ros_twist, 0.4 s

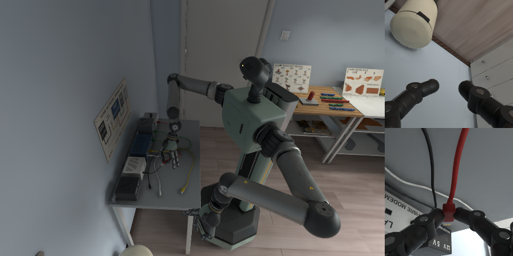R 490 -142 93, 38 27 -88, -61 79 -2, 8, tips 0 -14 145, 23 84 143, 0 12 146, -23 80 144. L 474 343 139, 42 11 -90, -26 97 -1, 22, tips 0 20 145, 23 -102 129, 0 -19 146, -23 -102 129. Base. Camera 684 653 1016, -33 -71 -63, -92 38 5

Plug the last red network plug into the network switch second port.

right_twist: {linear: {x: -0.016, y: -0.111, z: -0.003}, angular: {x: 0.01, y: 0.00, z: -0.69}}
right_gripper: {position: 0.000}
right_thumb: {thumb_x: 0.000, thumb_y: 0.015, thumb_z: -0.011}
right_index: {index_x: 0.000, index_y: 0.000, index_z: 0.000}
right_middle: {middle_x: 0.000, middle_y: -0.020, middle_z: -0.020}
right_ring: {ring_x: 0.000, ring_y: -0.003, ring_z: 0.000}
left_twist: {linear: {x: 0.000, y: 0.000, z: 0.000}, angular: {x: 0.00, y: 0.00, z: 0.00}}
left_gripper: {position: 0.022}
left_thumb: {thumb_x: 0.000, thumb_y: 0.000, thumb_z: 0.000}
left_index: {index_x: 0.000, index_y: 0.000, index_z: 0.000}
left_middle: {middle_x: 0.000, middle_y: 0.000, middle_z: 0.000}
left_ring: {ring_x: 0.000, ring_y: 0.000, ring_z: 0.000}
cmd_vel: {linear: {x: 0.000, y: 0.000}, angular: {z: 0.000}}
